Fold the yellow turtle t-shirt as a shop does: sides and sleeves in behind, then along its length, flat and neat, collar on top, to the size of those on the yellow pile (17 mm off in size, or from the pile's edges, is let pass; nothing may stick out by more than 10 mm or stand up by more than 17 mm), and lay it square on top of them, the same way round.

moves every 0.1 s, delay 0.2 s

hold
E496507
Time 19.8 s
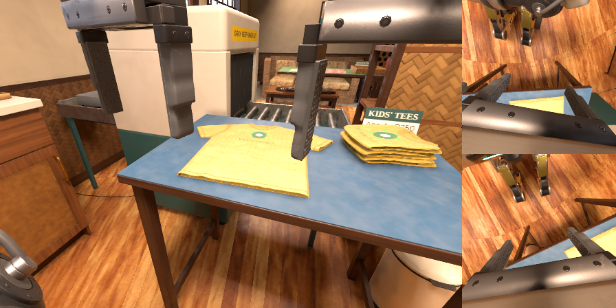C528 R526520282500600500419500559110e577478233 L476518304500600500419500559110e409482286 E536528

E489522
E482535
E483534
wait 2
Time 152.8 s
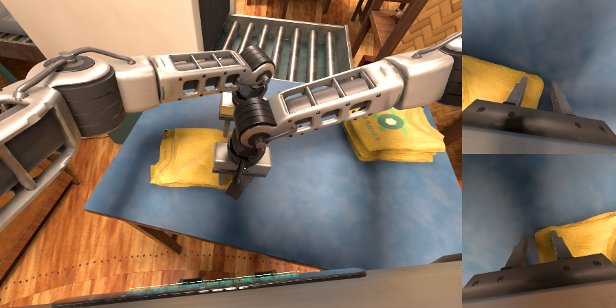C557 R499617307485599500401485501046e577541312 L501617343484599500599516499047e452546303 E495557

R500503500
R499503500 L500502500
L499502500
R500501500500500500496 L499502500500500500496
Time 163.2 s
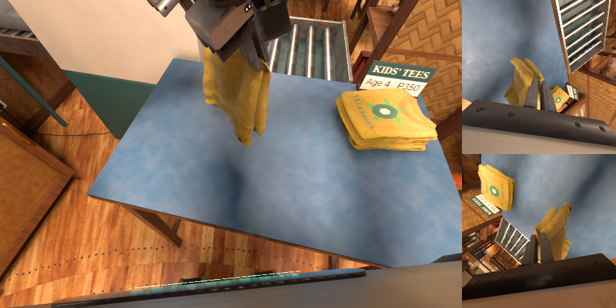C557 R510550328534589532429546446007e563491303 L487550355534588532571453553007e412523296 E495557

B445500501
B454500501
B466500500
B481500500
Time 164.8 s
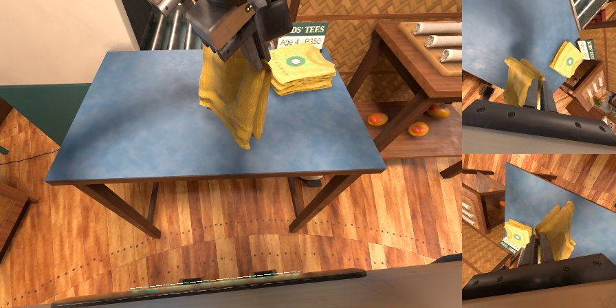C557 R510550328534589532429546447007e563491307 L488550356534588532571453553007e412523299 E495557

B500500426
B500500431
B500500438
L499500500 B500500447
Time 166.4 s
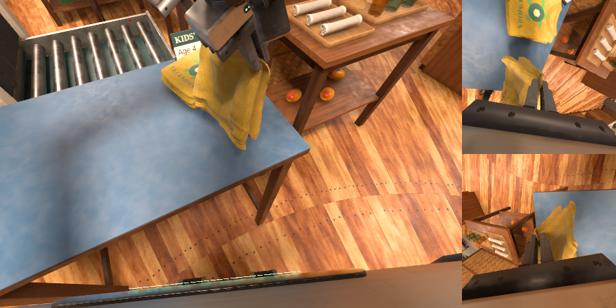C557 R510550328534588532429546447007e562491307 L487550355534588533571453553007e411523299 E495557

B543501514
B530501510
B514500505
hold
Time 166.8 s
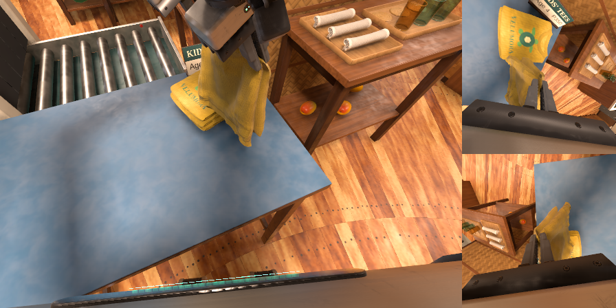C557 R510550328534589532429546447007e563491306 L487551355534588532571453553007e412523299 E495557

hold
L500499499
hold
hold
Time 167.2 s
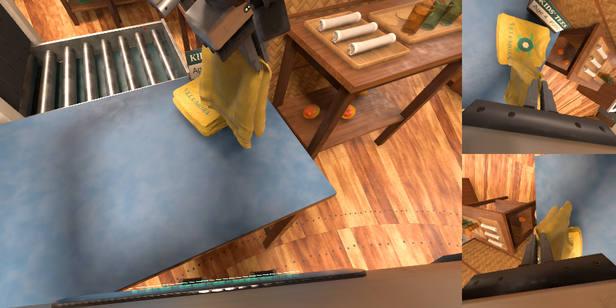C557 R510550328534588532429546447007e562491307 L487550356534588533571453553007e412524300 E495557

hold
hold
hold
hold
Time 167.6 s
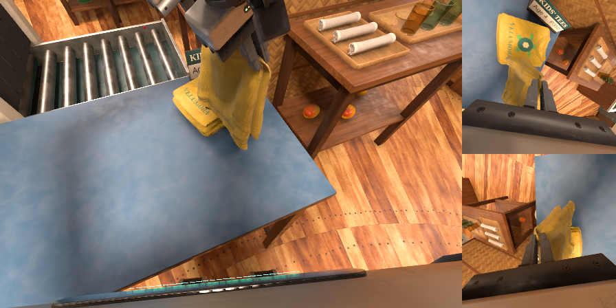C557 R510550328534588532429546447007e562491307 L487550355534588533571453553007e412523299 E495557

hold
hold
hold
hold
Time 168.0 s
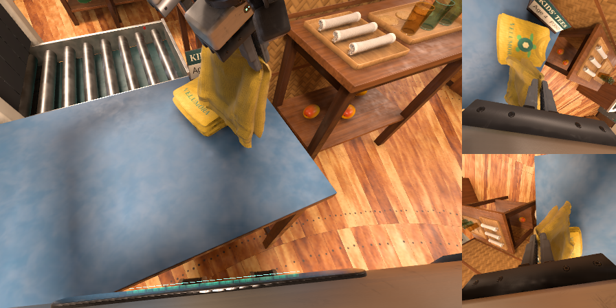C557 R510550328534588532429546447007e562491307 L487550355534588533571453553007e412523299 E495557

hold
hold
hold
hold
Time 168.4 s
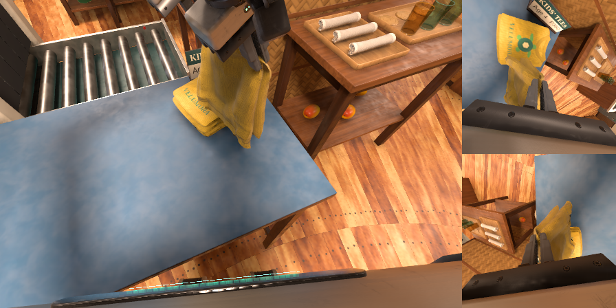C557 R510550328534588532429546447007e562491307 L487550355534588533571453553007e412523299 E495557

hold
hold
hold
hold
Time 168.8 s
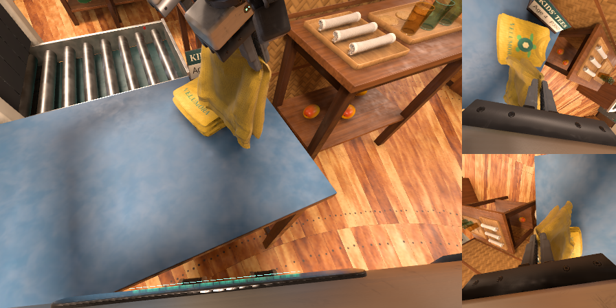C557 R510550328534588532429546447007e562491307 L487550355534588533571453553007e412523299 E495557

B499500493
B499500478
L501500500 B500500464
R502500500 L502500500 B501500462
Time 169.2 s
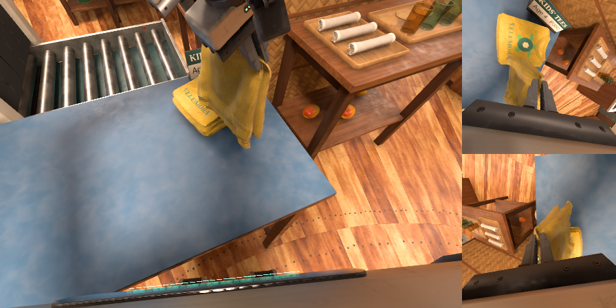C557 R510550328534588532429546447007e563491307 L487550355534588533571453553007e412523299 E495557

B500500473
R499500500
L498499499
hold
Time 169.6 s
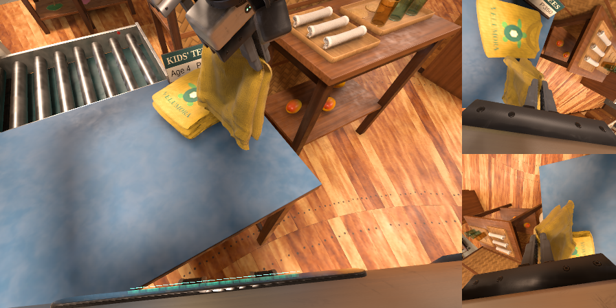C557 R510550328534589532429546447007e562491306 L488550355534588533571454553007e411523299 E495557

hold
hold
L500500500
hold
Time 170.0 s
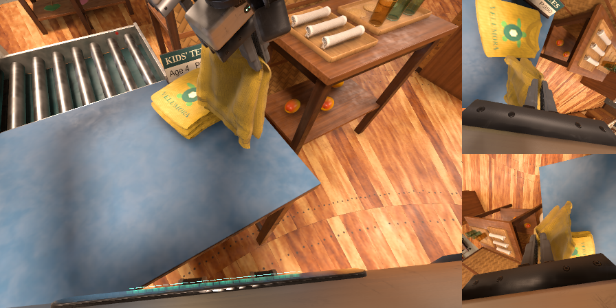C557 R510550328534588532429546447007e563491307 L487550355534588533571453553007e412523299 E495557

hold
hold
hold
hold
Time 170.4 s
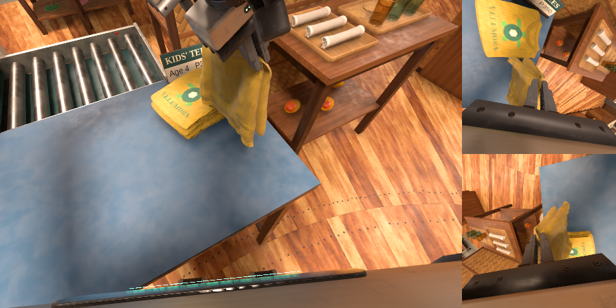C557 R510550328534588532429546447007e563491307 L487550355534588533571453553007e412523299 E495557

hold
hold
hold
hold
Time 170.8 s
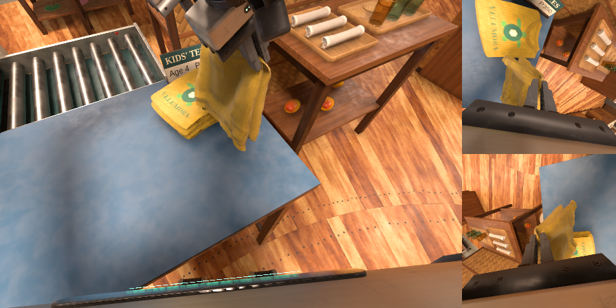C557 R510550328534588532429546447007e563491307 L487550355534588533571453553007e412523299 E495557

hold
hold
hold
R500500504501495499500 L499499505501495499500
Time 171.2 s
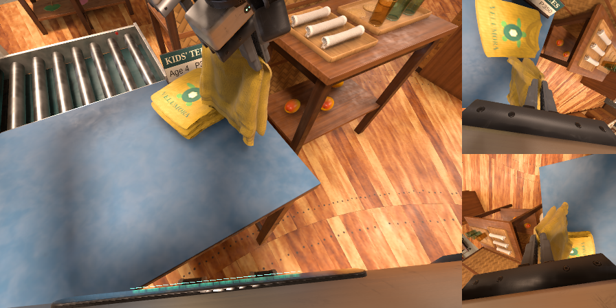C557 R510550328534588532429546447007e563491307 L487550355534588533571453553007e412523299 E495557

R499499509503491498500 L498499510502491498500
R499499512503493498500 L497499513503493498500
R498499514503497498500 L497499514503498498500
R498500516503500498500 L497500515503500498500
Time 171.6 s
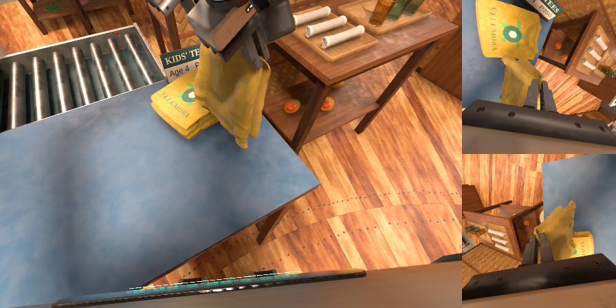C557 R510550330533587537434549443007e563491307 L487550358533587537566451557007e412523299 E495557

R498500517504501498500 L497499516503500498500
R498499517504500497500 L497499517504500497500
R498499518504500497500 L498499518504501497500
R499499519504500497500 L497499518504501497500
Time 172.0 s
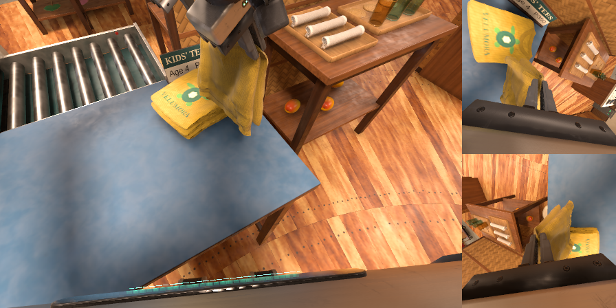C557 R509550336535585540436553444007e561491307 L486550364534585540564447556007e412524300 E495557

R499500520504500497500 L498499519505500497500
R499500520505501496500 L498499520505500496500
R499500521505501496500 L498499520505500496500
R500500521505500496500 L498500521505500496500
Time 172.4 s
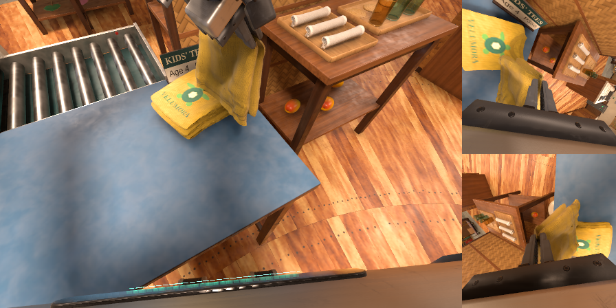C557 R508550344538581545438559448007e557492308 L485549372538580545562441552007e413526300 E495557

R500500521506500496500 L500500521506501496500
R500500521506501496500 L500499521506501496500
R501499522506501496500 L499499521506500496500
R501500522506500496500 L500500520506500496500
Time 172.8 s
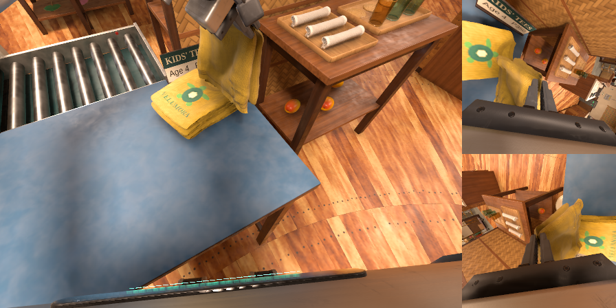C557 R508550354544574551442567454007e551494309 L484549382544574551558433546007e415529301 E495557

R502501521506500496500 L501500520506501496500
R502501520505501496500 L501499520506501495500
R502500520506501496500 L501499520506501495500
R502501519506501496500 L502501519506501496500
